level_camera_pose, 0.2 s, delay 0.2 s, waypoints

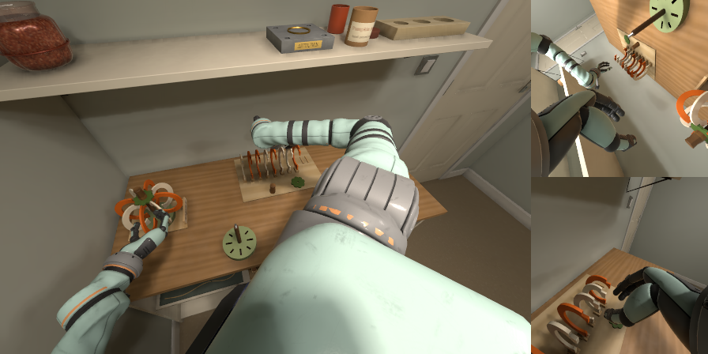R 66 517 609, -12 88 46, 97 0 25, 25, tips 12 20 104, 18 58 105, 3 59 105. L -292 444 240, -55 25 79, -82 -2 -57, 35, tips 12 -15 104, 18 -63 105, 3 -63 105. Base. Head -57 49. Camera 750, 0 76 65, 100 0 0
R516629402488588546597500525025t500500500i500500500m500500500 L427611310445525579418498443035t500500500i500500500m500500500 B500500500 E500500

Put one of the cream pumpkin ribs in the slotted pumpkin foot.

R513636400488588546597500525026 L427611310445525580418498443036i500499500m500499501 E503499
